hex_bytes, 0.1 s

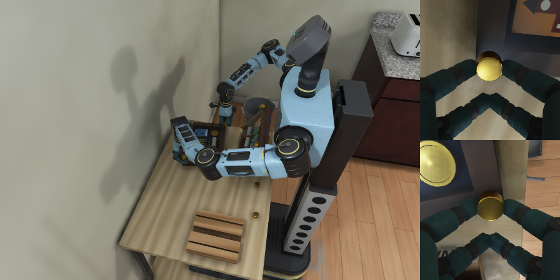R 70 1030 1089, 5 100 -2, 30 0 95, 18, tips 19 -17 131, 19 18 131, -19 5 128, -19 -6 128. L -147 1030 842, 0 100 -5, 100 -1 -3, 18, tips 19 16 130, 19 -18 130, -19 -5 128, -19 5 128. Base. Camera 1089, -2 73 68, 100 2 0

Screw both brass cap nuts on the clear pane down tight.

8027F9801808818854FAB8008008008008008008008008008007F08078037F17F981A804857F9C80080080080080080080080180C8007FF80C800800800
